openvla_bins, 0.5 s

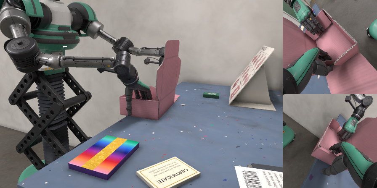R -25 57 869, 2 96 28, 44 -26 86, 73, tips 16 5 126, 21 97 127, 4 90 126, -13 94 122, -28 105 102. L 105 24 1063, 16 92 36, 34 -39 86, 13, tips 14 -42 122, 22 -58 124, 5 -83 122, -13 -89 121, -28 -74 109. Base. Camera 1089, 1 -97 -25

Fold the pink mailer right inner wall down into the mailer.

124 129 123 129 128 128 255 128 114 126 128 134 126 128 142 128 128 139 127 128 128 128 128 128 128 128 128 128 0 128 128 128 128 128 128 128 128 128 128 128 128 128 128 128 128 128 128
